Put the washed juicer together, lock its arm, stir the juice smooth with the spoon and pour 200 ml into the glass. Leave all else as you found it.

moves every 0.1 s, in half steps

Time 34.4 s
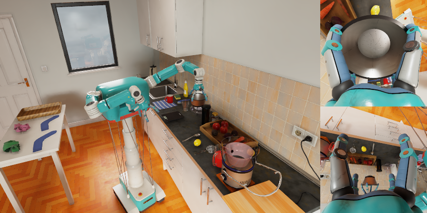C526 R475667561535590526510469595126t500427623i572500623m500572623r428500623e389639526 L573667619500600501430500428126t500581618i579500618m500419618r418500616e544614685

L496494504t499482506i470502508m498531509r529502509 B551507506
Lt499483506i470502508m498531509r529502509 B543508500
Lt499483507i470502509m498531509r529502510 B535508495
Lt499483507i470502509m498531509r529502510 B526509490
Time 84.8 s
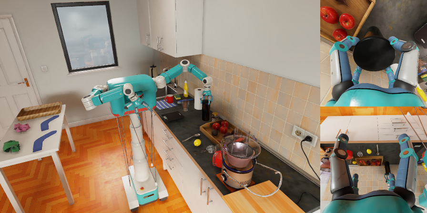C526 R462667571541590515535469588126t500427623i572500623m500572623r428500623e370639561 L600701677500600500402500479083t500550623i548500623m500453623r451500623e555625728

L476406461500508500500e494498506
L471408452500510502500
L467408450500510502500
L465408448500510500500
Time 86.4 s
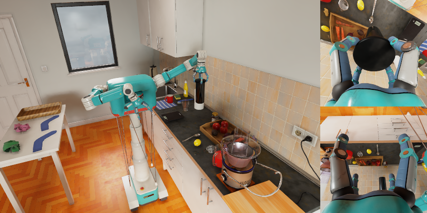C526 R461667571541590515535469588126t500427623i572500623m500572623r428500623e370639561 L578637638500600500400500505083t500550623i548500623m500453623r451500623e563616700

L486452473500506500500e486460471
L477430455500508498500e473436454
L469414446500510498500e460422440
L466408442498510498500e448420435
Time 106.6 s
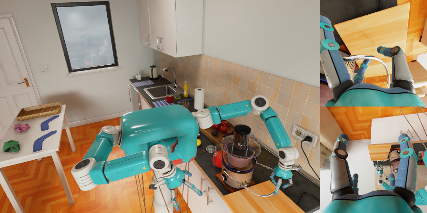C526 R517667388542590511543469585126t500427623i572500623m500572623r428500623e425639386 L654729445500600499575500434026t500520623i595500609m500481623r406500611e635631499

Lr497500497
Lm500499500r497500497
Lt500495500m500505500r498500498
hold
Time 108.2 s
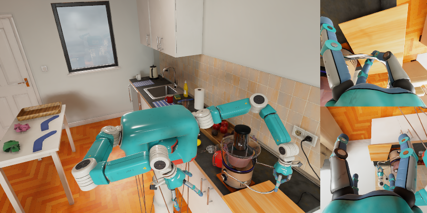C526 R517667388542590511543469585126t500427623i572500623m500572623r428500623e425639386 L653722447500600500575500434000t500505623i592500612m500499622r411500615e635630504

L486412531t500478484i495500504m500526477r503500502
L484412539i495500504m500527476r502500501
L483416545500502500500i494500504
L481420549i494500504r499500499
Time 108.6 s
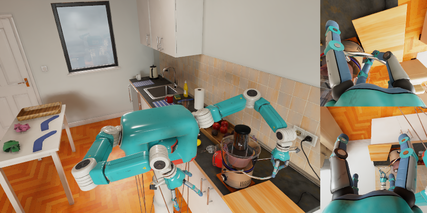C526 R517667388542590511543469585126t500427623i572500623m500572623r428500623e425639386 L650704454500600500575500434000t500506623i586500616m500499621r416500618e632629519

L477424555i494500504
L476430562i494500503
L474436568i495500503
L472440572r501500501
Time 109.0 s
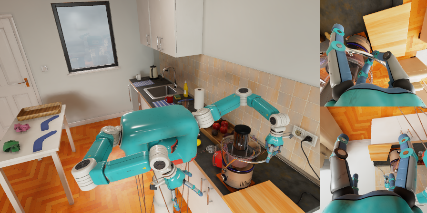C526 R517667388542590512543469585126t500427623i572500623m500572623r428500623e425639386 L646690467500600499576499435000t500503622i580500620m500499622r413500616e627632535

L472448572i496500502
L474456568t500482486i498500501
L476466562
L481474549i499500500
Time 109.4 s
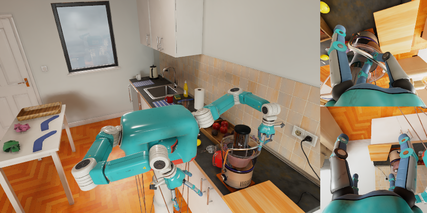C526 R517667388542590511543469585126t500427623i572500623m500572623r428500623e425639386 L641682480500600499576499435000t500501621i578500621m500497623r412500616e620636548

L484480539
L486484535502502500500i498500501m500529474e479498523
L488486531e479492521
L488486531e475486524
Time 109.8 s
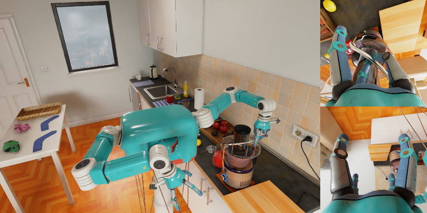C526 R517667388542590511543469585126t500427623i572500623m500572623r428500623e425639386 L638680487500600500575500434000t500499619i576500622m500494624r414500617e615636554

L489486525e479486517
L495490516m500532472
L497490514
hold
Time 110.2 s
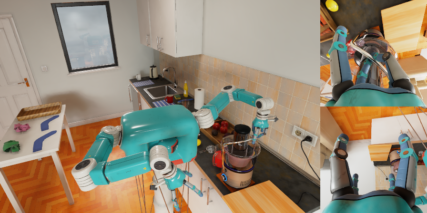C526 R517668388542590511543469585126t500427623i572500623m500572623r428500623e425639386 L637679490500600500575500434000t500501620i576500622m500495624r415500617e611635557

hold
L496492504
hold
Lt500491494m500518488
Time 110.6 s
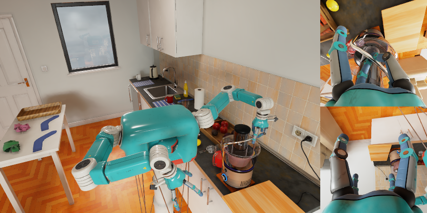C526 R517667388542590511543469585126t500427623i572500623m500572623r428500623e425639386 L637679490500600501575500434000t500501621i576500622m500495624r415500618e611635557

Lt500499500m500501500
L494476504t500501500m500499500
L494452502t500502499m500496500
L496434502t500501498m500498499e502482494
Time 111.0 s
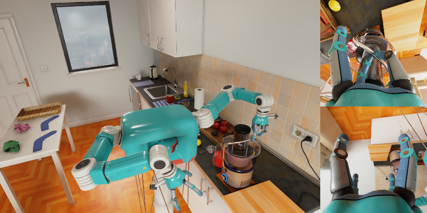C526 R517667388542590511543469585126t500427623i572500623m500572623r428500623e425639386 L637673491501600501575500434002t500506622i576500622m500491625r415500618e611634556

L496428502498502500500t500503497i506500497m500494497r497500498e501476490
L498440500t500517501i512500493m500486499r495500496e503482490
L502456498t500519502i514500491m500483500e504486492
L502474500i513500491m500487500e502488494
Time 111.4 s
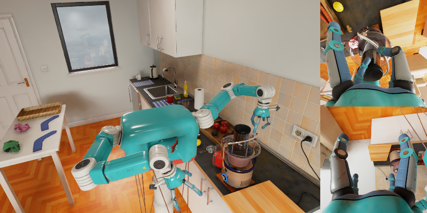C526 R517667388542590511543469585126t500427623i572500623m500572623r428500623e425639386 L637662491501600500575500434030t500522623i587500615m500478623r413500616e612630555

Lt500507501i510500493r491500492
L498496502i507500495
hold
Lr494500495
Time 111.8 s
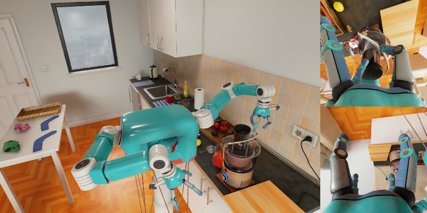C526 R517667388542590511543469585126t500427623i572500623m500572623r428500623e425639386 L637661491501600500575500434039t500526623i596500609m500473623r408500612e612629554

Li501500499
Lr498500498
L502498500r497500498
hold
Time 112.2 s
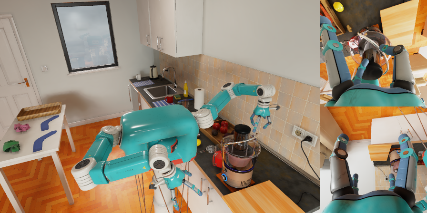C526 R517667388542590511543469585126t500427623i572500623m500572623r428500623e425639386 L637661490501600500575500434040t500526623i595500609m500473623r406500610e612629554

hold
hold
Lt500501500
Lt500507502i498500501m500494502r503500502
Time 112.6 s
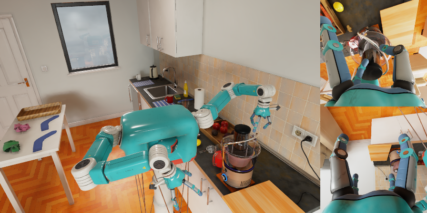C526 R517667388542590511543469585126t500427623i572500623m500572623r428500623e425639386 L637661490501600500575500434040t500527623i595500610m500473623r404500609e612629554

Lt500521504i491500507m500479504r510500508
Lt500534502i483500511m500464502r518500512
Lt500534499i482500510m500462498r520500512
Lt500526496i488500506m500473496
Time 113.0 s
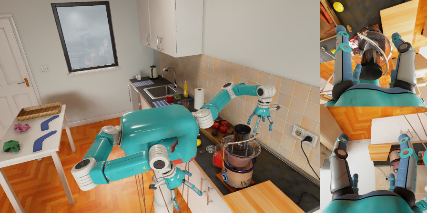C526 R517667388542590511543469585126t500427623i572500623m500572623r428500623e425639386 L637661490501600500575500434113t500563626i575500623m500437626r422500621e612629554

Lt500515496i495500501
Li500500499m500494498
Li503500498
L500500498t500495500i499500497m500503499r505500500
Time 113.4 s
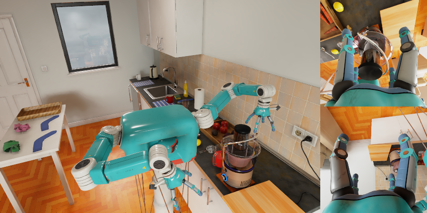C526 R517667388542590511543469585126t500427623i572500623m500572623r428500623e425639386 L637661490501600500575500434126t500573623i569500626m500428623r427500623e612629554

L503506484500498498500t500487500i492500497m500511500r513500500
L510516463502498496500t500487500m500511500r512500500
L516528437502496492500t500490500i495500498m500511500r511500500
L521536417501494490500t500493500i492500499m500511500r511500500
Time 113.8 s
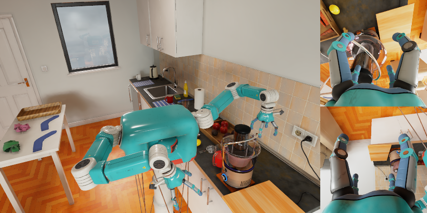C526 R517667388542590511543469585126t500427623i572500623m500572623r428500623e425639386 L640666480505600501576497436104t500558623i560500624m500441624r442500623e616627549

L519540409501494488500t500495500i490500500m500511500r511500500
L512540407501494488500t500495500i490500500m500511500r511500500
L496534406501494488500t500495500i489500500m500511500r511500500
L480526407501494486500t500493500i489500500m500511500r512500500
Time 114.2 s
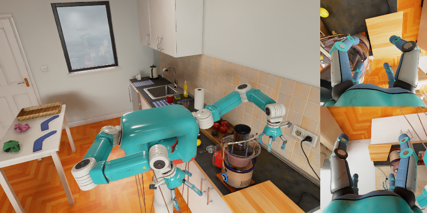C526 R517667388542590511543469585126t500427623i572500623m500572623r428500623e425639386 L641674459514599503579491439084t500552623i547500624m500454624r455500623e626625531

L459518412501494486500t500492500i489500500m500511500r512500500
L441510419501494488500t500492500i488500500m500512500r512500500
L429502426501494488500t500492500i488500500m500512500r512500500
L424500430501494488500t500489500i487500500m500513500r512500500e512498401
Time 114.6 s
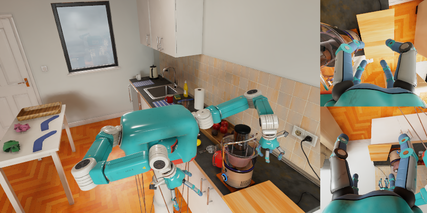C526 R517667388542590511543469585126t500427623i572500623m500572623r428500623e425639386 L629677441523597505580484442060t500542623i534500624m500468624r469500624e633626511

L420498433501494488500t500488500i494500500m500506500r506500500e504496394
L420496433501494488500t500488500i493500500m500506500r505500500
L420500435503494490500t500495500i496500499m500503499r503500499
L422502435503494490500t500492497i484500495m500514495r514500495
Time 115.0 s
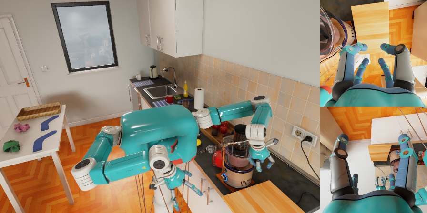C526 R517667388542590511543469585126t500427623i572500623m500572623r428500623e425639386 L612677426532595508581478446041t500530623i526500623m500475623r475500623e632626487

L420512439501494488500t500496500i498500500m500501500r501500500
L418522443501494488500t500493498i492500497m500508497r508500497e455498390
L417534449503494488500t500486495i484500492m500516492r516500492e446490397
L419544455503494488500t500500501i504500501m500496501r495500501e436490402
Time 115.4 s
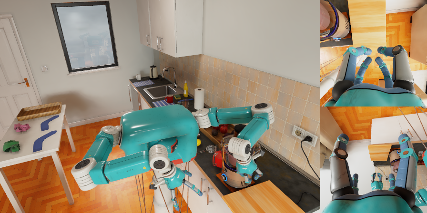C526 R517667388542590511543469585126t500427623i572500623m500572623r428500623e425639386 L594683413540591512581471449016t500518620i512500618m500488618r488500618e623625462

L423552461503494488500e434504410
L424558465501494490500m500487505r487500505e433522414
L424562469501494490500e427522420
L428560470503494490500e422518429
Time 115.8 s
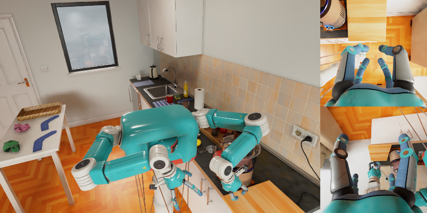C526 R517667388542590511543469585126t500427623i572500623m500572623r428500623e425639386 L578696405547587516580465452035t500525623i524500623m500476623r476500623e608628443

L443546477502496492500e435520446
L459532484502498494500
L480516493500498498500
hold
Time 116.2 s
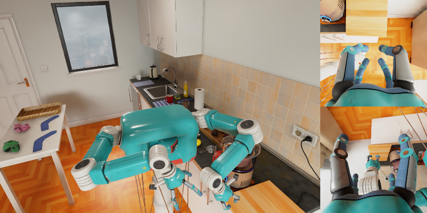C526 R517667388542590511543469585126t500427623i572500623m500572623r428500623e425639386 L571703401550585518580463453036t500525623i524500623m500475623r476500623e597632434

hold
hold
hold
L500498502
B499500500
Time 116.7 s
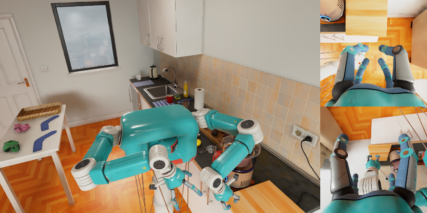C526 R517667388542590511543469585126t500427623i572500623m500572623r428500623e425639386 L571703401550585518580463453036t500525623i524500623m500475623r476500623e597632434

B495500500
B489500501
B484500501
B478500502
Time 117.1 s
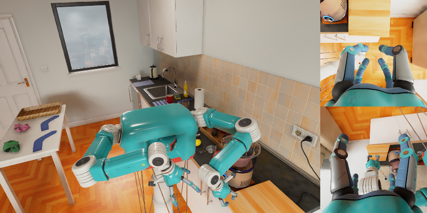C526 R515667393542590511543469585126t500427623i572500623m500572623r428500623e423639390 L570703407550585518580463453036t500525623i524500623m500475623r476500623e596632438

B472500503
B467500503
B462500503
B457500504
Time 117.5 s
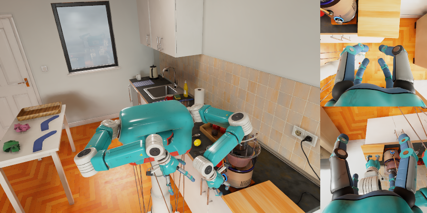C526 R512667408542590512543469585126t500427623i572500623m500572623r428500623e420639404 L566703422549585518581463454036t500525623i524500623m500475623r476500623e592632453

B453500504
B449500504
B444500504
B440500505
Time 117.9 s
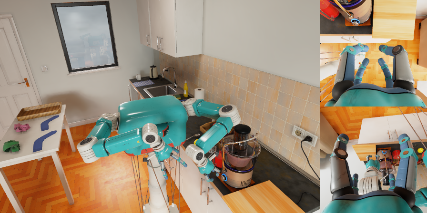C526 R506667431542590512542469585126t500427623i572500623m500572623r428500623e415639425 L560703446549585519581463455036t500525623i524500623m500475623r476500623e586632476

B438500505
B435500505
B432500506
B431500506
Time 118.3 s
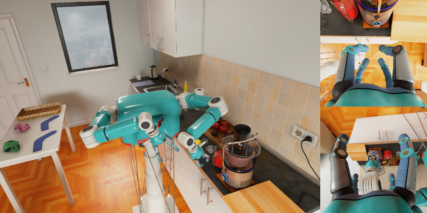C526 R499667459542590513541469586126t500427623i572500623m500572623r428500623e408639452 L553703475549585519582463456036t500525623i524500623m500475623r476500623e579632504

B429500506
B428500507
B427500507
B427500507
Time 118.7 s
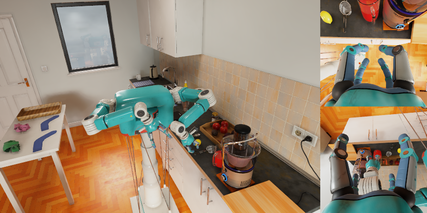C526 R491667491542590513540469586126t500427623i572500623m500572623r428500623e399639481 L544703506549585520582463457036t500525623i524500623m500475623r476500623e570632536

B428500508
B428500508
B430500508
B432500509
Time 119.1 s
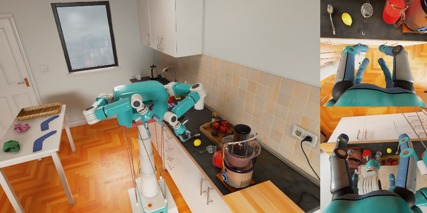C526 R482667521542590513539469587126t500427623i572500623m500572623r428500623e391639511 L535703537549585520582463457036t500525623i524500623m500475623r476500623e561632567

B433500509
B436500509
B439500509
B442500509
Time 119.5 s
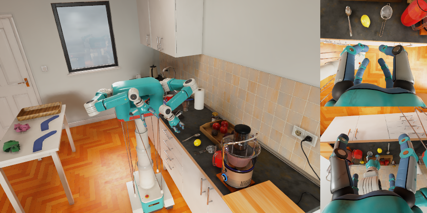C526 R474667548541590514538469587126t500427623i572500623m500572623r428500623e383639537 L527703564549585520583463458036t500525623i524500623m500475623r476500623e552632595

B446500509
B451499509
B455499509
B459500508
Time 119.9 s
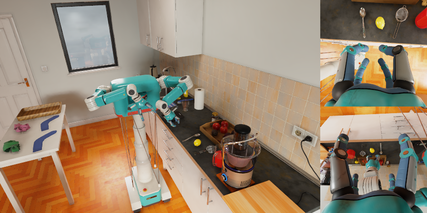C526 R468667568541590514537469588126t500427623i572500623m500572623r428500623e377639557 L521703585548585521583463459036t500525623i524500623m500475623r476500623e545632617

B464500507
B470500508
B475500507
B480500507
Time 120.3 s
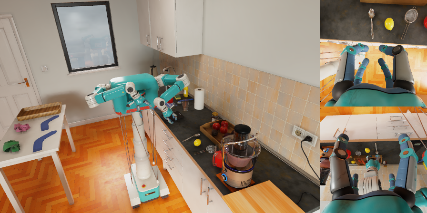C526 R464667580541590515537469588126t500427623i572500623m500572623r428500623e373639570 L517703598548585521584463460036t500525623i524500623m500475623r476500623e541632631

B486500506
B492500505
hold
hold
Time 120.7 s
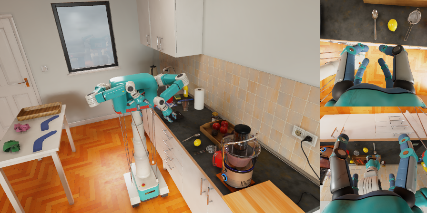C526 R464667583541590515536469588126t500427623i572500623m500572623r428500623e372639573 L517703601548585522584463461036t500525623i524500623m500475623r476500623e540632636

hold
hold
L515512509 B500500500
L533532514
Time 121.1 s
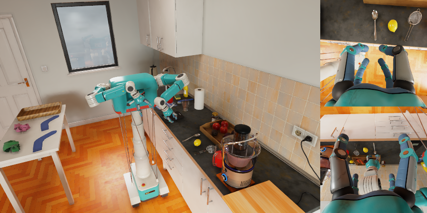C526 R464667583541590515535469588126t500427623i572500623m500572623r428500623e372639573 L519705603548585522584463461036t500525623i524500623m500475623r476500623e541633637

L553552523
L568564526
L572570530
L572570532500500498500
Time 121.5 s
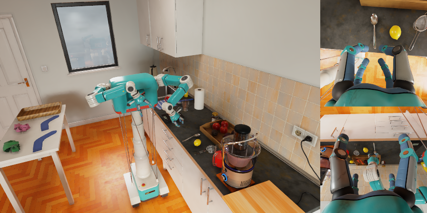C526 R464667583541590515535469588126t500427623i572500623m500572623r428500623e372639573 L534720608548585522584463460036t500525623i524500623m500475623r476500623e549639642

L572570532
L570568530
L558554525498498500500
L539536518
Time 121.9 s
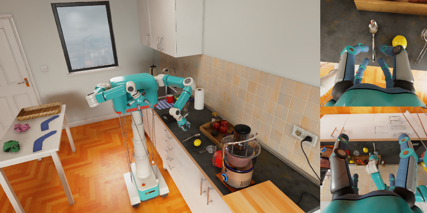C526 R464667583541590515535469588126t500427623i572500623m500572623r428500623e372639573 L547733614548585522584463461036t500525623i524500623m500475623r476500623e556647649

L519518511
hold
hold
hold
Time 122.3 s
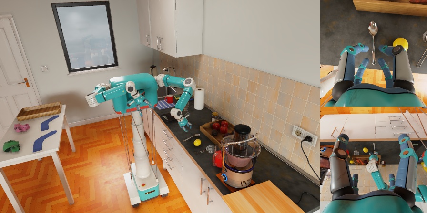C526 R464667583541590515535469588126t500427623i572500623m500572623r428500623e372639573 L549735615548585522584463461036t500525623i524500623m500475623r476500623e557648650

hold
hold
hold
L498496502
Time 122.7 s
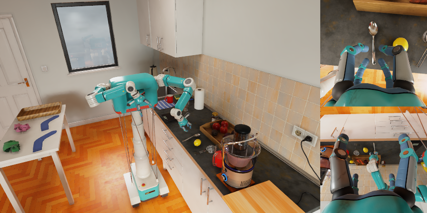C526 R464667583541590515535469588126t500427623i572500623m500572623r428500623e372639573 L549735615548585522584463461036t500525623i524500623m500475623r476500623e557648650

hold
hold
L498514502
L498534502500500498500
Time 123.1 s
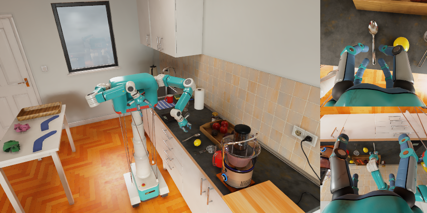C526 R464667583541590515535469588126t500427623i572500623m500572623r428500623e373639573 L548738615548585522584463461036t500525623i524500623m500475623r476500623e557649650

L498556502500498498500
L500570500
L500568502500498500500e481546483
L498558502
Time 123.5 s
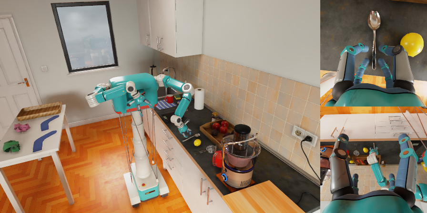C526 R464667583541590515535469588126t500427623i572500623m500572623r428500623e373639573 L548752614548584523585462462036t500525623i524500623m500475623r476500623e554658647

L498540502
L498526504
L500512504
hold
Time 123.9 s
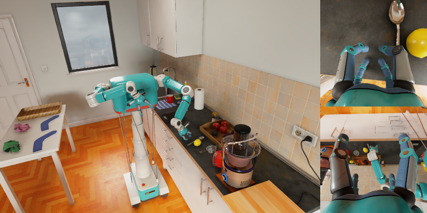C526 R464667583541590515535469588126t500427623i572500623m500572623r428500623e372639573 L548758615548585523585462462036t500525623i524500623m500475623r476500623e552663646

hold
hold
L497496486500500496500
L494496470498500492500
L489496457497502490500
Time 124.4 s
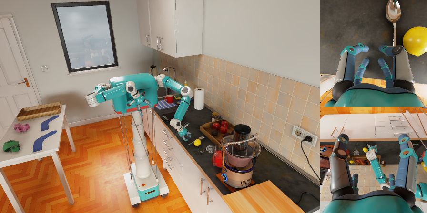C526 R464667583541590515535469588126t500427623i572500623m500572623r428500623e372639573 L548757611550583523583460463036t500525623i524500623m500475623r476500623e550664643

L491496446497502488500
L499498446497502490500
L507500453498500494500
L510502467498500496500
